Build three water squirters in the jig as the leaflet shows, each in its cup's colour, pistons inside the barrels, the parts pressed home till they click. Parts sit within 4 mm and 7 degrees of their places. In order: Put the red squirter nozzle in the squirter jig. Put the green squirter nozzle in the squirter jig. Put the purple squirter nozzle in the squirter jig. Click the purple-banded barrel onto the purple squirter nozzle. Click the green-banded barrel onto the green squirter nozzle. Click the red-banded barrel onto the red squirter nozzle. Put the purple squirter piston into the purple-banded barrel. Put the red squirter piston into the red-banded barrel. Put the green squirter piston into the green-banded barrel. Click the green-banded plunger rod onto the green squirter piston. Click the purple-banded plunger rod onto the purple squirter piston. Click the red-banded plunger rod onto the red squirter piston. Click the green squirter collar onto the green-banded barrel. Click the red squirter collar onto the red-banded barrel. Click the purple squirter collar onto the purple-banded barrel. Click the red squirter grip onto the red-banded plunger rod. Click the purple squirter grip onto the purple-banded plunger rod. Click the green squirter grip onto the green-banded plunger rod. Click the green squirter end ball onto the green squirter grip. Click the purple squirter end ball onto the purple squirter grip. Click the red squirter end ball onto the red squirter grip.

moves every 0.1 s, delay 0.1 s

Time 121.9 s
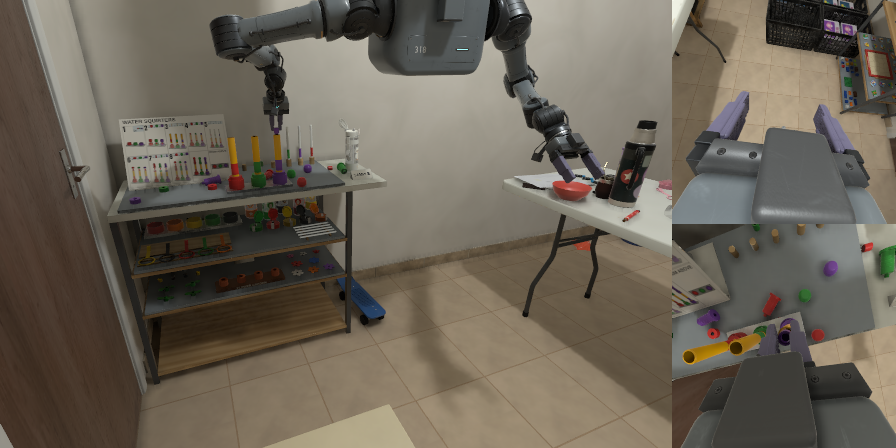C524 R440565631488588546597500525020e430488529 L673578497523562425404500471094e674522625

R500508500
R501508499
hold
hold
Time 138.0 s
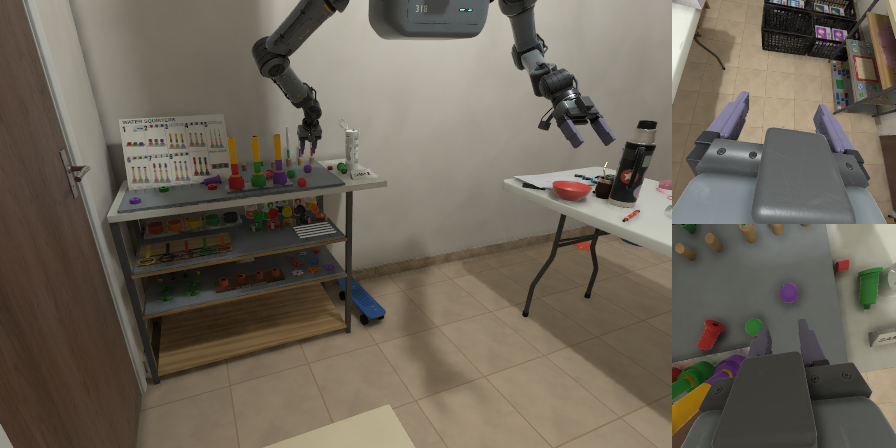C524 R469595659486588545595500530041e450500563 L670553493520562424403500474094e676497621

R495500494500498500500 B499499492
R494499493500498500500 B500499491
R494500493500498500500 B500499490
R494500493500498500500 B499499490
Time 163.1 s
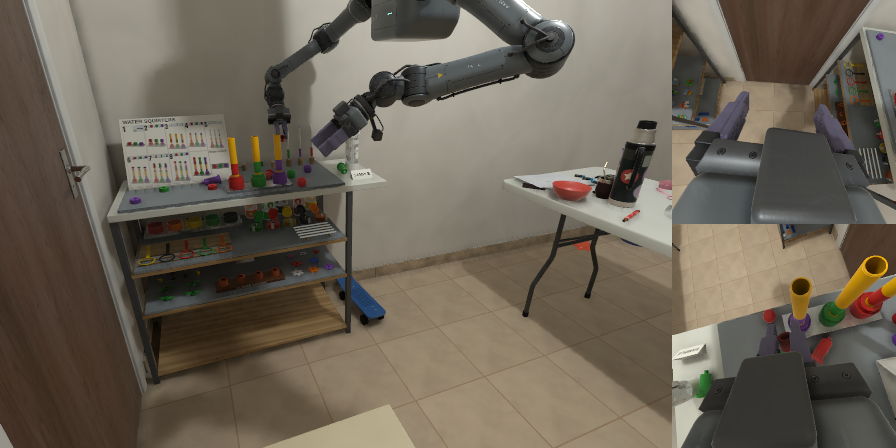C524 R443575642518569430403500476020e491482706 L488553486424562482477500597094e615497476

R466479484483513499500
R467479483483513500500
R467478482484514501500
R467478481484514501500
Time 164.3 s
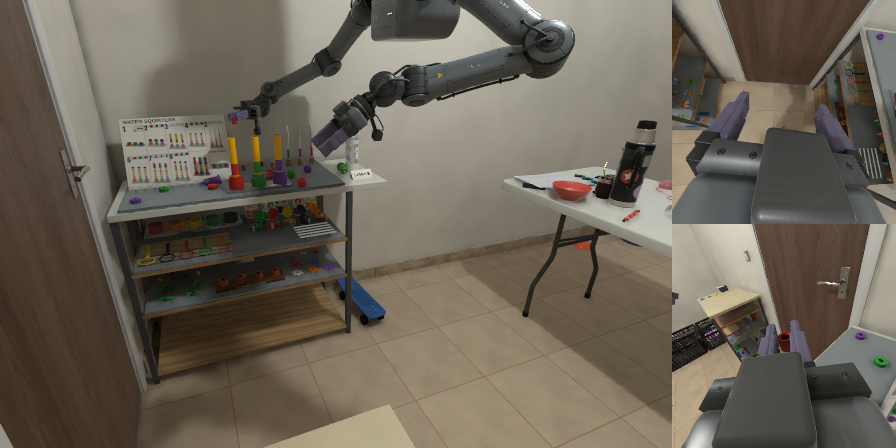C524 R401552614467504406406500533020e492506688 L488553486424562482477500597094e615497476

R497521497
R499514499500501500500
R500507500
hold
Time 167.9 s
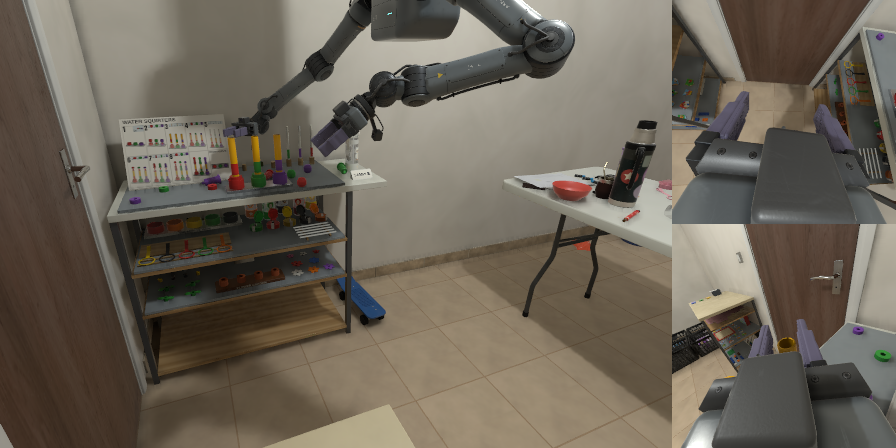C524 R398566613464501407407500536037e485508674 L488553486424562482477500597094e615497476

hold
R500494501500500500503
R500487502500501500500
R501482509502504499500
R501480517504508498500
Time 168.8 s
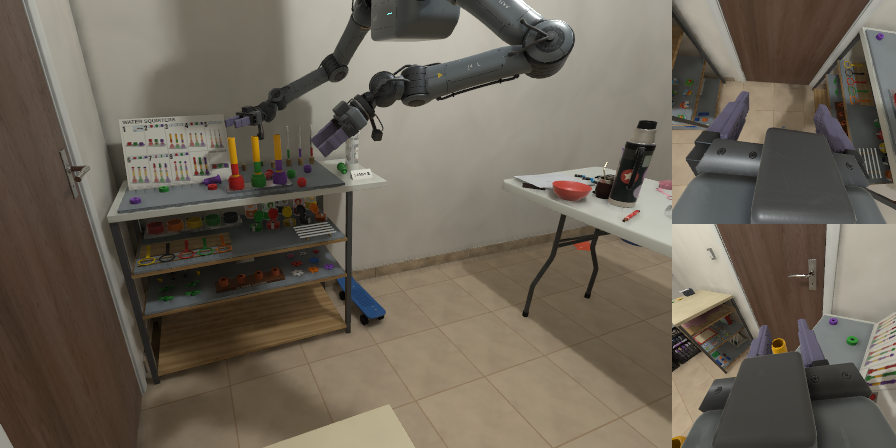C524 R398560624446512417416500555040e503510691 L488553486424562482477500597094e615497476

R500517536508524491500
R501518536507524491500
R502519536506524490500
R502519536506524489500
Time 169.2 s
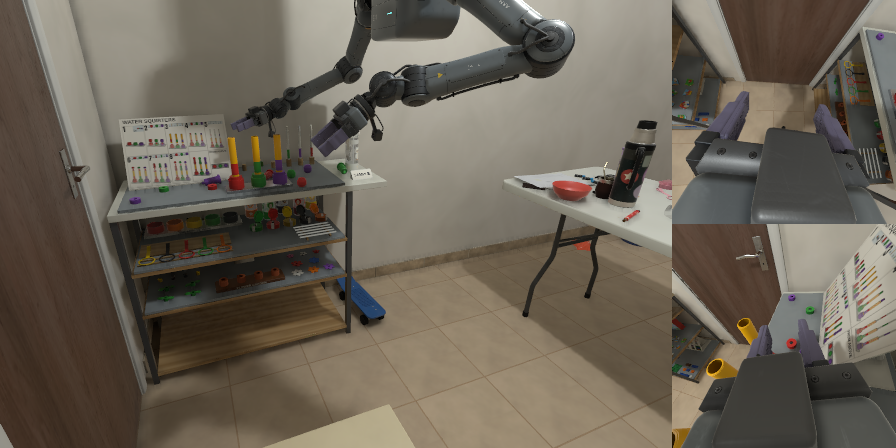C524 R397565639425527440437500578040e518513695 L488553486424562482477500597094e615497476

R502519536505524489500
R503520536504524489500
R505519536502524488500
R505518536501524488500
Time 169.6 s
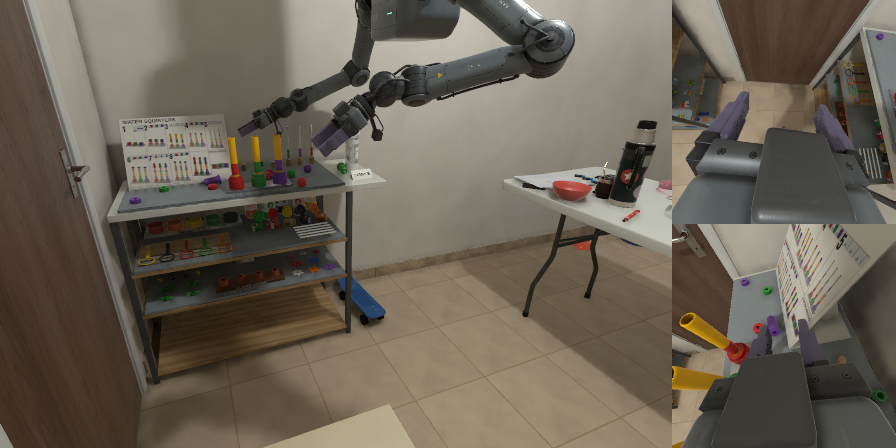C524 R397574655415544473470500595040e525516693 L488553486424562482477500597094e615497476

R505519536501524488500
R505519536500524488500
R506518535498524488500
R506517534497524488500
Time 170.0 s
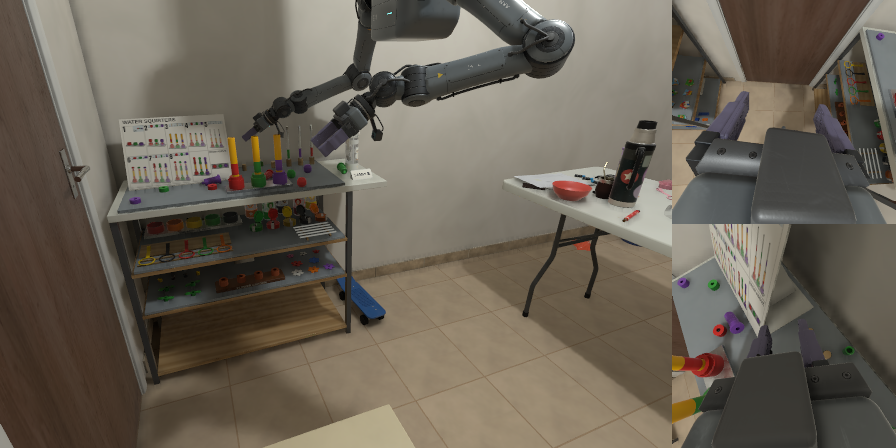C524 R399583673422562508511500599040e526520687 L488553486424562482477500597094e615497476

R507518534496524488500
R508518534495524489500
R508518533494523489500
R508519532494523490500
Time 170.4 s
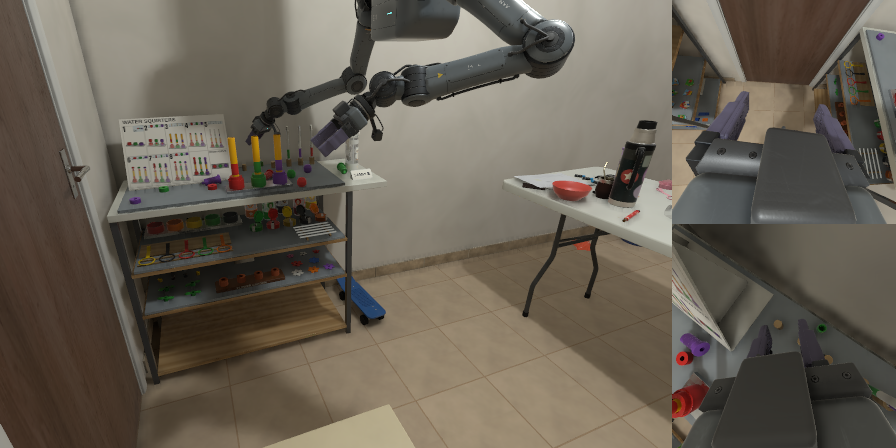C524 R402591689442576530546501589040e520523680 L488553486424562482477500597094e615497476

R507522532493523491500
R508526531493521492500
R506527523495514495500
R504526513497508497500
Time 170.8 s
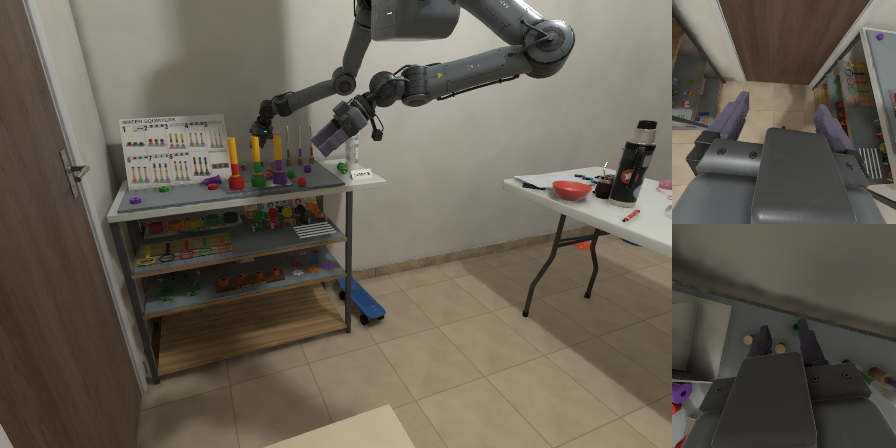C524 R405601703465586537574500568040e508523673 L488553486424562482477500597094e615497476

R502521506
R500512502
R500505501
hold
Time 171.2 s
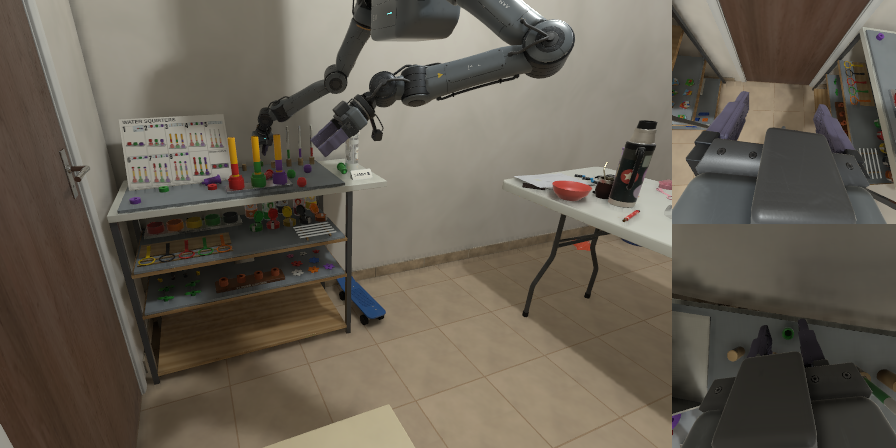C524 R406610707471588537578500562040e501521671 L488553486424562482477500597094e615497476

hold
R500500500
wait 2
R500504501
R500509502
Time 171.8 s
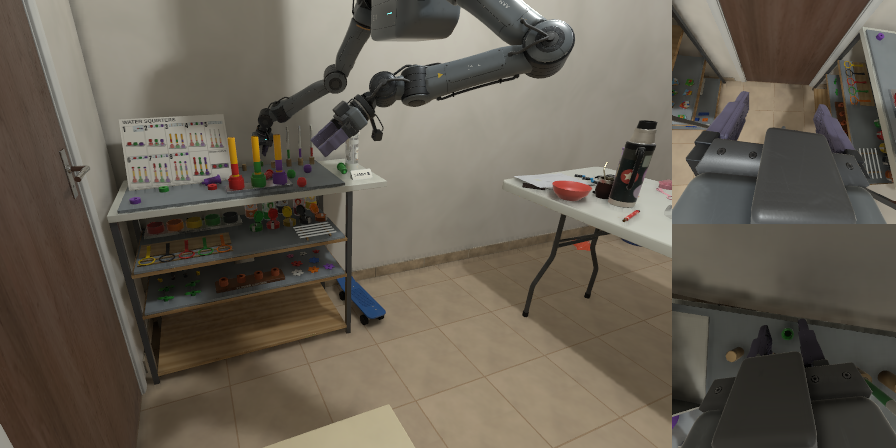C524 R406611707470588538578500562040e501521670 L488553486424562482477500597094e615497476

R500515502500500501500
R500518502
R501515501
R500509500500500500460
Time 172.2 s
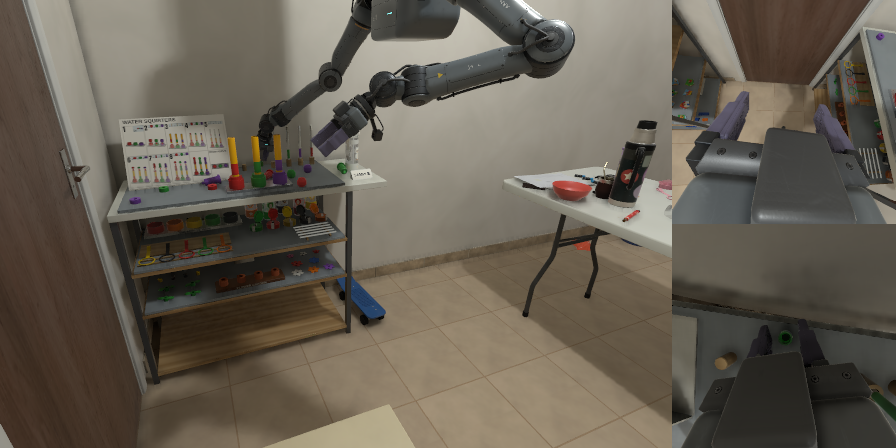C524 R406618708470588538578500562040e495519668 L488553486424562482477500597094e615497476

R500505500
hold
R500501500
hold
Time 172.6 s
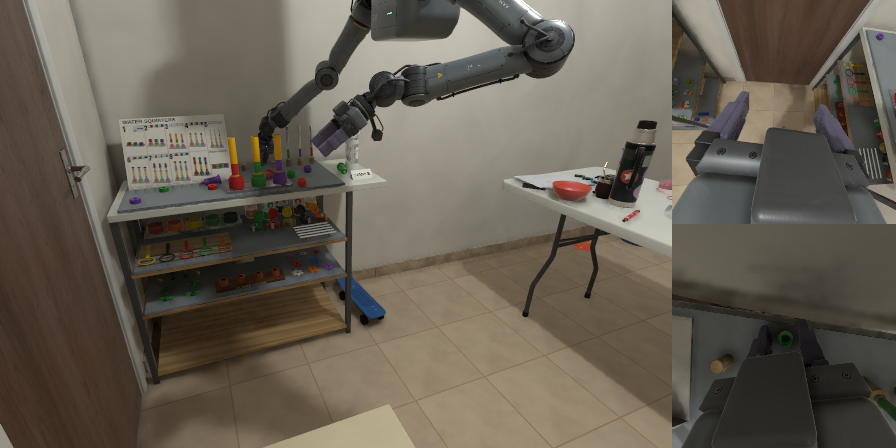C524 R406620708470588538578500562039e492517667 L488553486424562482477500597094e615497476

hold
hold
hold
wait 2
R500493500
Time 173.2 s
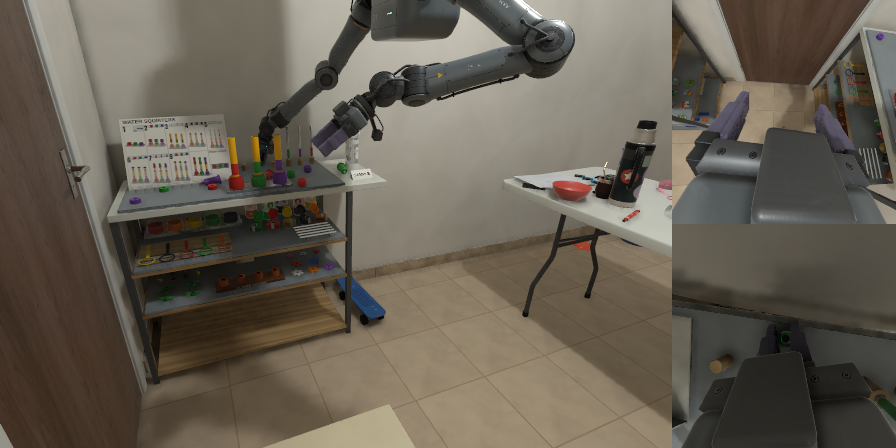C524 R406620708470588538578500562020e491517667 L488553486424562482477500597094e615497476

R500485498500499500500
R501476490500495500500e534513513
R501469480500490500500
R502466470500481500500
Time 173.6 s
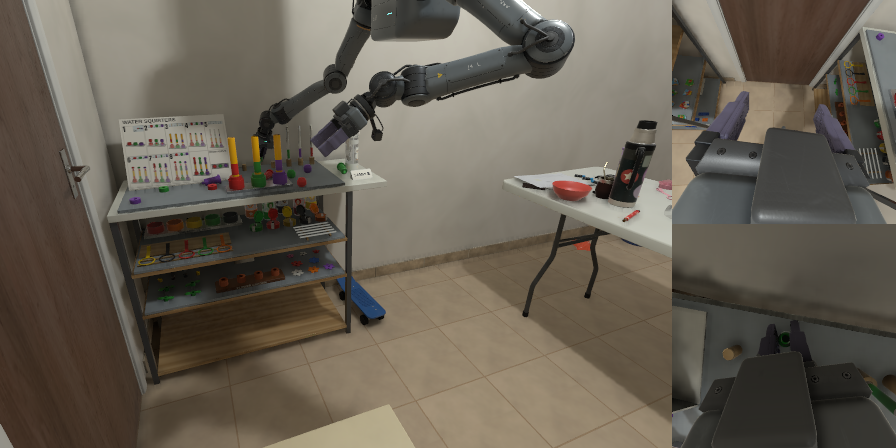C524 R406611705468588536575500566020e500521671 L488553486424562482477500597094e615497476

R502467462500473500500
R502468457500468500500
R502470455499466500500
R502471454499465500500
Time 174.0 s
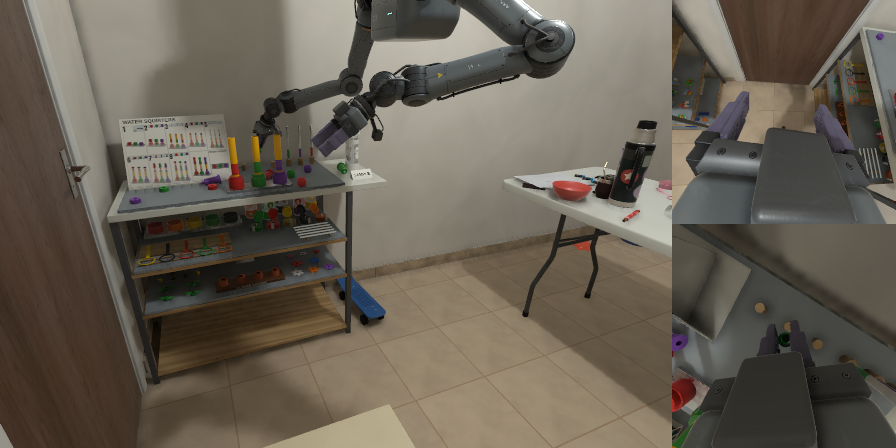C524 R408597688456588520542500591020e517524676 L488553486424562482477500597094e615497476

R503471453500465500500e509498507
R504471453500466500500e502496507
R504471453499466500500
R504471453499465500500
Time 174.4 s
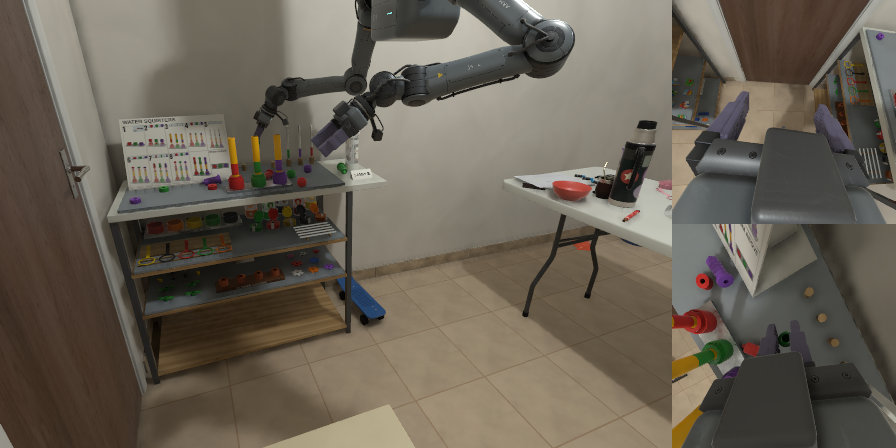C524 R410584667452587496491499600020e522523680 L488553486424562482477500597094e615497476

R504471452499465499500
R505471453499465499500
R506470453499465500500e470488507
R507471453500465500500e465480516
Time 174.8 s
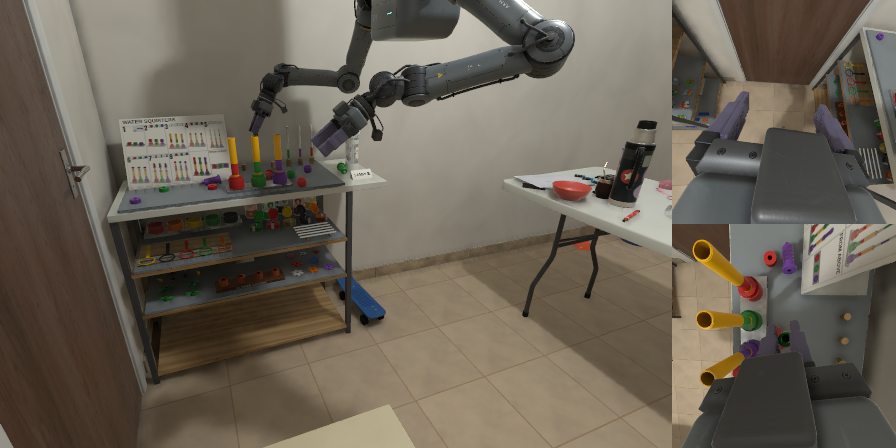C524 R413570647460587472442499581020e515521681 L488553486424562482477500597094e615497476

R507471454500466499500e460472520
R507474456499471499500e461470517
R507479458499477499500e466473510
R506492467499485499500e476482505
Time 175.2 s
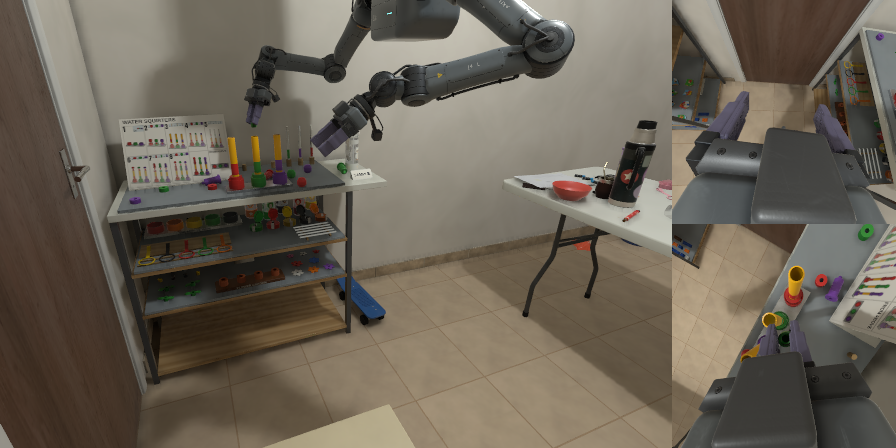C524 R417559627477588458412499547020e499511687 L488553486424562482477500597094e615497476

R503504478499493499500e487490502
R502511489e495495502
R500512497500499500500e499497503
R499508501e501498502
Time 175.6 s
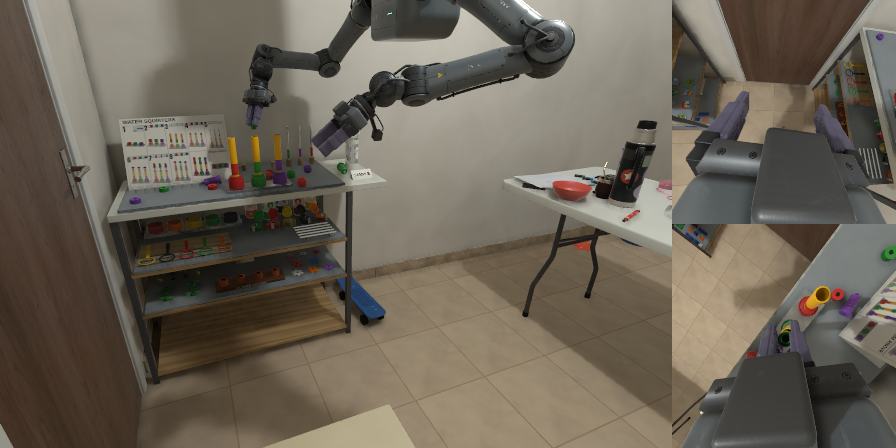C524 R419561618482588455407500537020e493506688 L488553486424562482477500597094e615497476

Re501499501
hold
hold
R500500500
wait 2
R500504500
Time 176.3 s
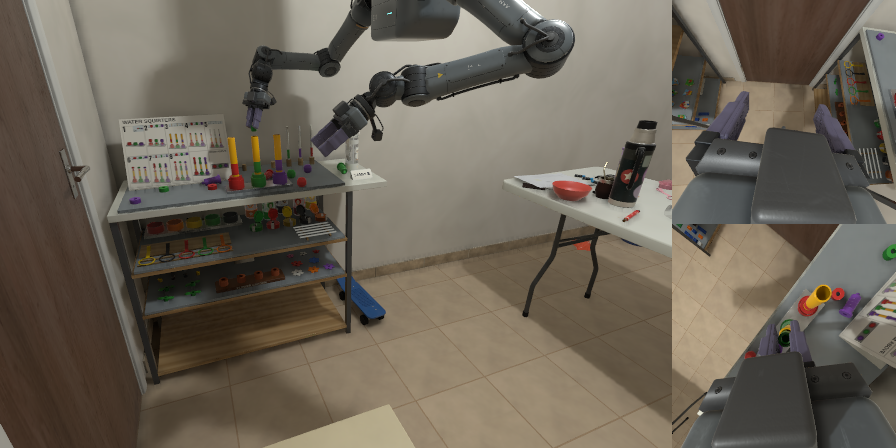C524 R419562619482588455407500537020e493505689 L488553486424562482477500597094e615497476

R500509500
R501512500
R501512500
R500510500
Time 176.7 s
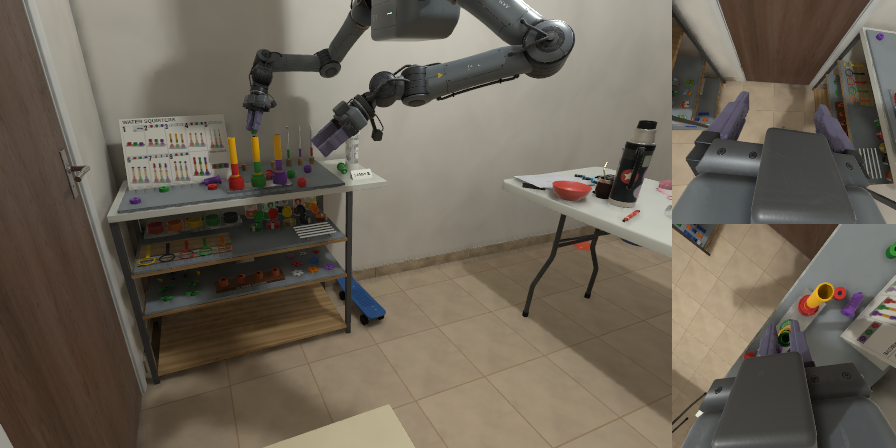C524 R419565619483588455407500537020e493506688 L488553486424562482477500597094e615497476

R500507500
R500504500
hold
hold
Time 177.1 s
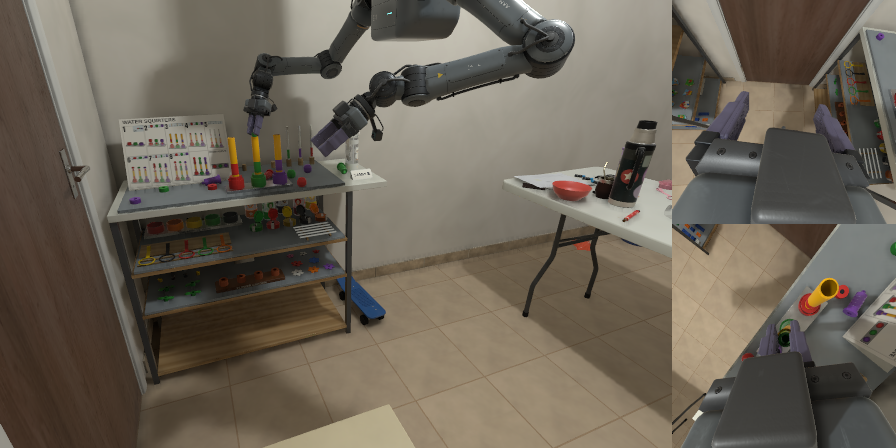C524 R419569619482588455407500537020e494507688 L488553486424562482477500597094e615497476

hold
R500499500500500500518
hold
R499500500
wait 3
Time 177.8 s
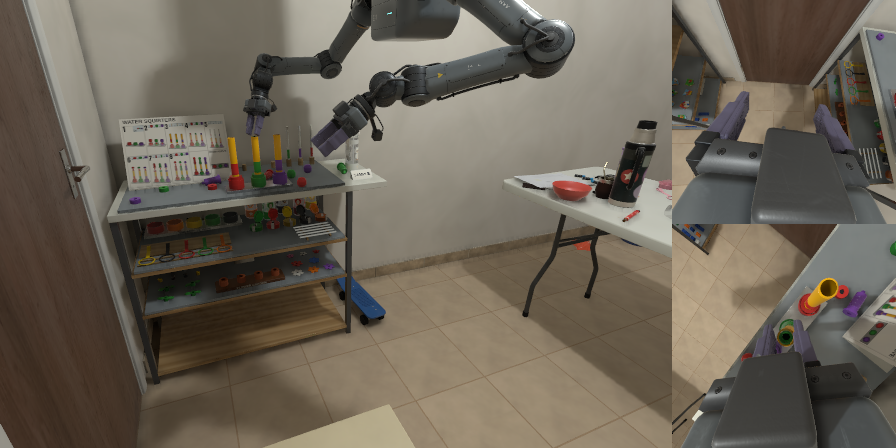C524 R419569619482588455407500537035e494507688 L488553486424562482477500597094e615497476

hold
hold
R500495500
R500489500
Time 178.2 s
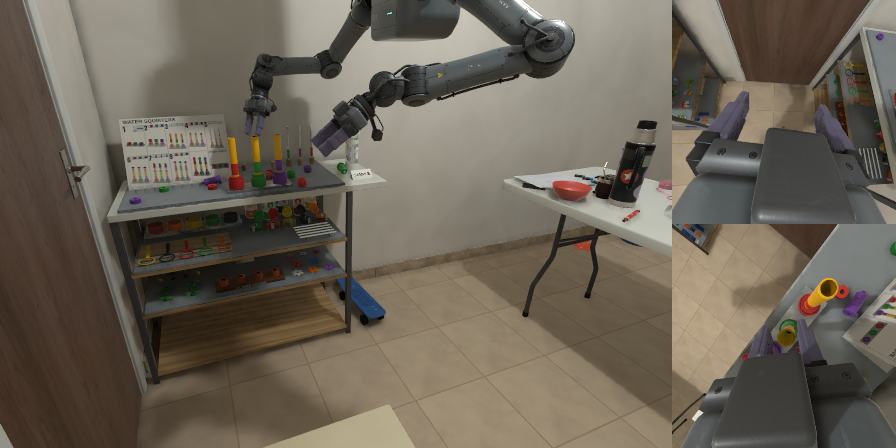C524 R419568619482588455407500537038e494507688 L488553486424562482477500597094e615497476

R500482501
R500478501e495490508
R500481500e494488509
R500487500e496490507
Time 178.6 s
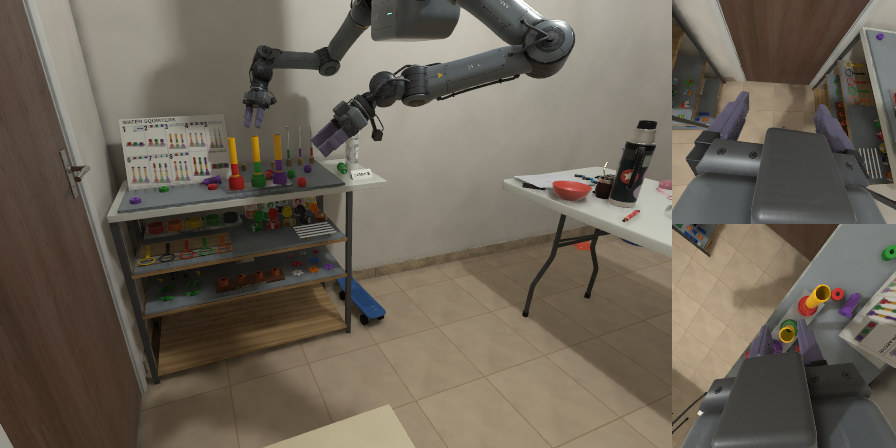C524 R419560619482588455407500537038e492504690 L488553486424562482477500597094e615497476

R501494500
hold
hold
hold
B500503495
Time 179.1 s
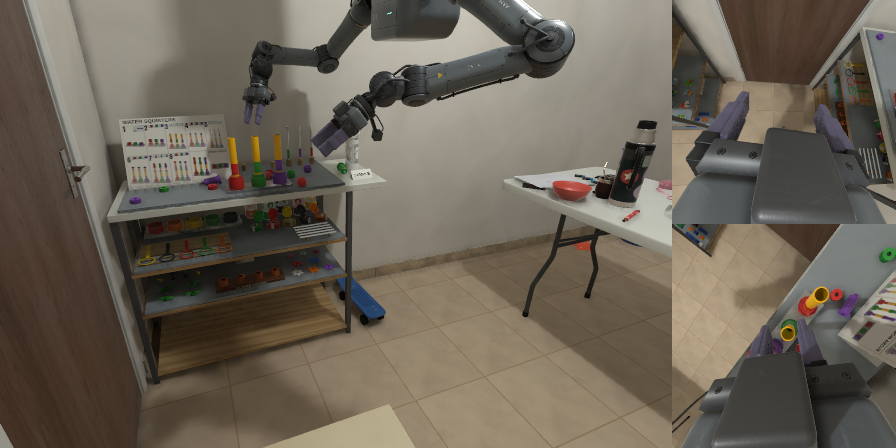C524 R419558619482588455407500537038e491502691 L488553486424562482477500597094e615497476

B499513481
R500500499 B498526463
B497534451
B497535450
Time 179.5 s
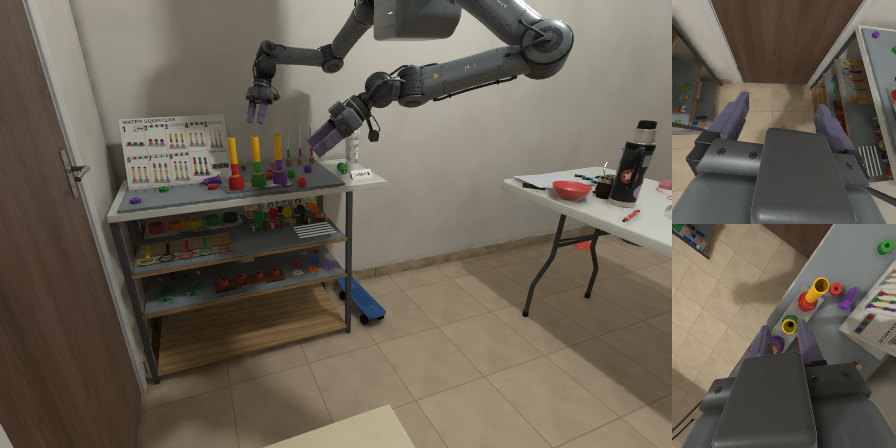C524 R423558622480588456409500542038e499501690 L484553485423562487483500599094e611497467

B497528460
B498516477
hold
hold
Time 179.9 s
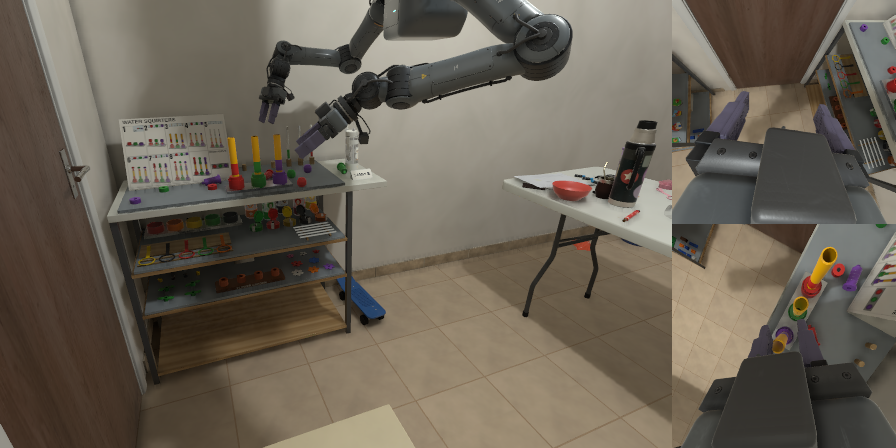C524 R432558625475588459415500553038e516502685 L476553482422562496495500600094e600497450

hold
hold
hold
hold
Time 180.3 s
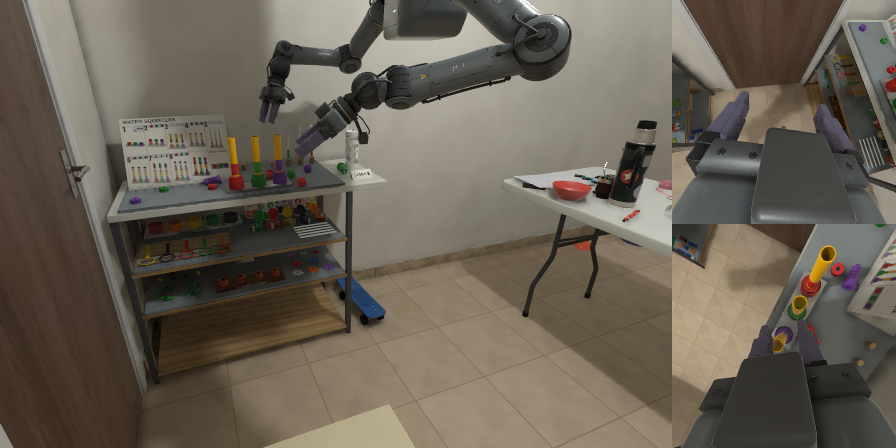C524 R432558626475588459415500553038e516502685 L476553483422562496495500600094e600497451

R501500507500500500493e501493507
R502500516501500500500e503486513
R505500530503499498500e503482516
R507501541505498496500e502476519
